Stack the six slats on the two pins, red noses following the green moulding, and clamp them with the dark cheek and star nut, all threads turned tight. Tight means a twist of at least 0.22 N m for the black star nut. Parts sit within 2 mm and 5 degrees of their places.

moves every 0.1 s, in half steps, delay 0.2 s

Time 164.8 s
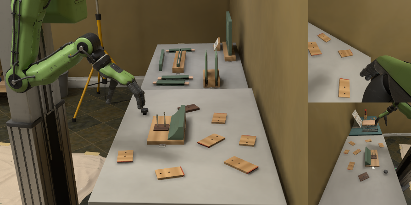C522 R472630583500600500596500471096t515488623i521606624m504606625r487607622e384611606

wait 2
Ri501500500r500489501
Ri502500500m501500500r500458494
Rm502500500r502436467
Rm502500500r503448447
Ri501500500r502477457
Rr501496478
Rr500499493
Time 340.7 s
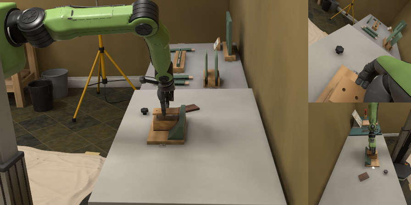C522 R504668654500600500511500599052t514511624i524578625m506578625r489542556e491563586

hold
hold
hold
R500502500
R500508500
R500512500
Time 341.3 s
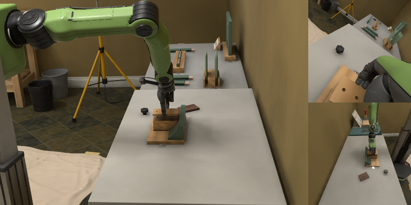C522 R504668654500600500511500599052t514511624i524578625m506578625r489542556e491563586

R500510500
hold
hold
R498500499
R498504499
R498514499e500514500
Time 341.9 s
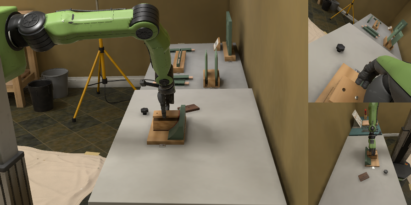C522 R504670654500600500511500599052t514511624i524578625m506578625r489542556e491565586

R500522500e499522502
R500518500e499518502
hold
hold
hold
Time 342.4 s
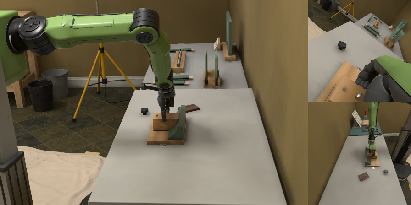C522 R504673654500600500511500599052t515511624i524578625m506578625r489542556e491569586

hold
Rt501507500i500497500m500497500
Rt500502500i500499500m500499500
Rt500499500i500501500m500501500
Rt500498500i500502500m500502500
Rt500497500i500503500m500503500
Rt500496500i500504500m500504500
Rt500496500i500507500m500507500r500499504
Rt500498500r501498506
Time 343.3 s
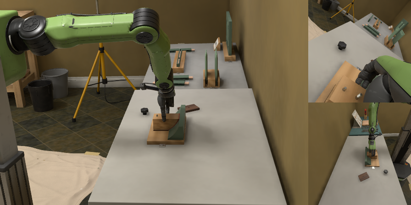C522 R504673654500600500511500599058t515508624i524581625m506581625r489542556e491569586

Rr501498507
Rr500499505
Rt500501500r500500504
hold
hold
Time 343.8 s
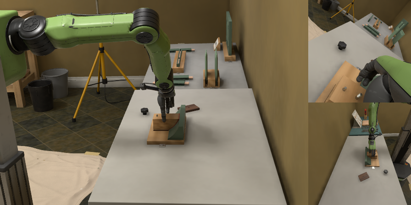C522 R504673654500600500511500599066t515506624i524587625m506587625r490540564e491569586

R499496502
R499482502e500482500
R500464500e500466500
R498452499e500454500
R498454499e500454500
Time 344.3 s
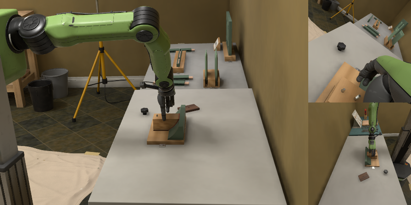C522 R504670654500600500511500599066t515506624i524587625m506587625r490540566e491565586

R498464499e500464500
R501480498e500480500
hold
hold
hold
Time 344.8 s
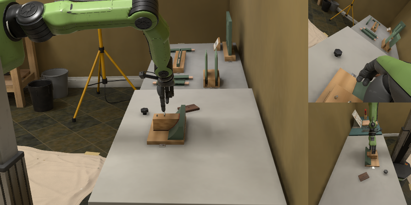C522 R504662654500600500511500599066t515506624i524587625m506587625r490540566e491557586

hold
hold
B505500502
B516500506
B529500512
B542501517
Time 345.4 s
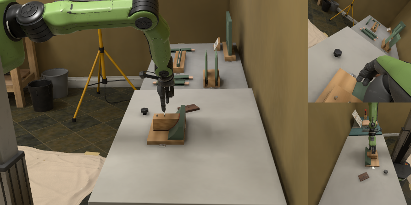C522 R504662656500600501510499599066t515506624i524587625m506587625r490540566e492558589

B552501522
R498502508 B560501524
B565502525
B567502527
B565502525
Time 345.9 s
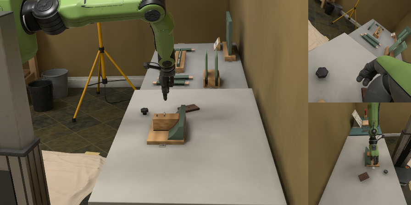C522 R506662694500600500503500600066t515506624i524587625m506587625r490540566e499558625

B560501522
B552501520
B542501517
B530501512
R500498496 B517500505
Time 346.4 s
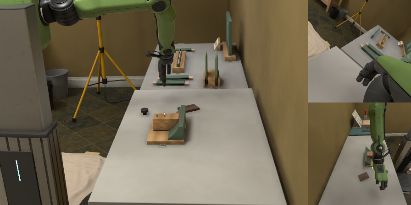C522 R504663734500600500494500600066t515506624i524587625m506587625r490540566e503557665

hold
hold
hold
hold
hold
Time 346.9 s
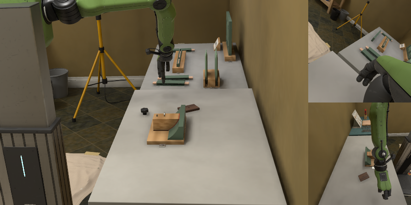C522 R504662739500600500494500600066t515506624i524587625m506587625r490540566e503558670

R529512480499490502500
R559520450499482502500
R573520433499478502500
R569514433499478502500
R564510433500478500500
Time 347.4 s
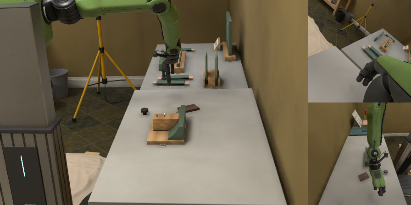C522 R513665731499600500483500599066t515506624i524587625m506587625r490540566e503562665

R561506431500480500500
R558500428500480500500
R554496426499480497500
R541496442499486497500
R525496461500492500500
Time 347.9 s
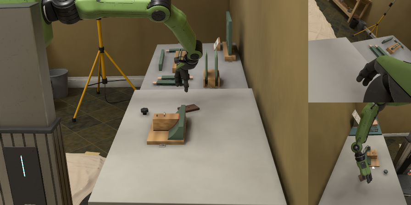C522 R529666713499600500465500594066t515506624i524587625m506587625r490540566e503567658

R511496481500496500500
hold
hold
hold
hold
hold
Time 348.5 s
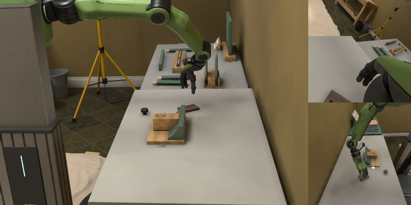C522 R533666707500600500461500592066t515506624i524587625m506587625r490540566e503568656

R499508502e500508500
R500524500e500524500
R500540500e500538500
R500552500e501546498
R500558500e499548497
R500556500e499548497
